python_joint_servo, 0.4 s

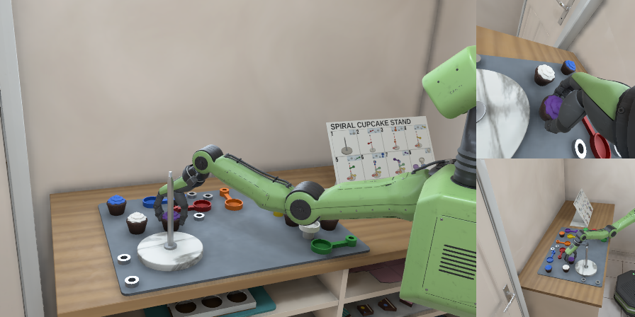R joints 66 -1 42 -71 -1, 774 -142 43, 0 0 -100, 100 3 0, 48, tips 15 14 124, 24 78 125, 6 77 125, -10 40 63. Torso joints 609. Base. Camera 82 885 671, 41 -85 -34, -89 -45 5
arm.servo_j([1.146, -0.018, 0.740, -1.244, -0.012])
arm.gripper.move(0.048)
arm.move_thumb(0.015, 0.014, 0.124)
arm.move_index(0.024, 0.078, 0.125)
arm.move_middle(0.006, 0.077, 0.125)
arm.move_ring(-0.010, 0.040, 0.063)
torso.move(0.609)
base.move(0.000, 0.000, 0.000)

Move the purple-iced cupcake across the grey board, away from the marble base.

arm.servo_j([1.153, -0.018, 0.738, -1.249, -0.012])
arm.gripper.move(0.032)
arm.move_thumb(0.015, 0.020, 0.123)
arm.move_index(0.024, 0.075, 0.125)
arm.move_middle(0.006, 0.073, 0.125)
arm.move_ring(-0.010, 0.040, 0.060)
torso.move(0.642)
